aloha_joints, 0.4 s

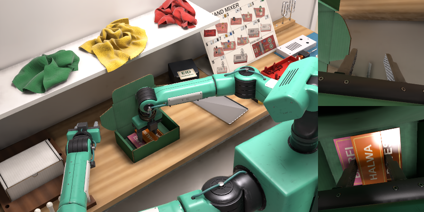R joints 87 -11 -91 60 -101 85 -112, 632 193 33, 14 1 -99, 6 -100 0, 58. L joints 81 78 -85 105 -93 19 0, 685 408 159, 83 -41 -37, 44 90 -1, 55. Torso joints 577. Base. Camera -438 685 1211, 67 -35 -66, -51 -86 -6
[1.410, 1.369, -1.482, 1.832, -1.622, 0.323, 0.004, 0.50, 1.510, -0.193, -1.581, 1.043, -1.758, 1.486, -1.958, 0.52, 0.577, 0.000, 0.000, 0.000]

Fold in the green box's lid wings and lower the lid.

[1.413, 1.370, -1.480, 1.833, -1.621, 0.328, 0.005, 0.50, 1.568, -0.164, -1.517, 1.092, -1.735, 1.555, -1.922, 0.52, 0.575, 0.000, 0.000, 0.000]
